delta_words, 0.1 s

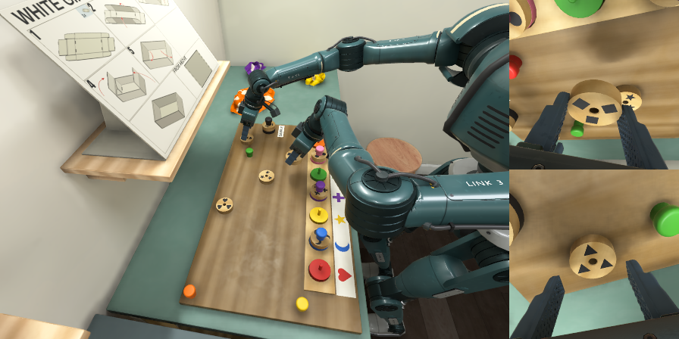R -68 591 761, -27 96 6, -24 -1 -97, 64. L 89 544 567, -34 91 24, -57 0 -82, 50. Base. Camera 658, -5 73 69, 100 6 0

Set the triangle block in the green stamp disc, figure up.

R left 1 down 7 tipaway 0 L right 29 away 39 cw 10 close 10 B500500500
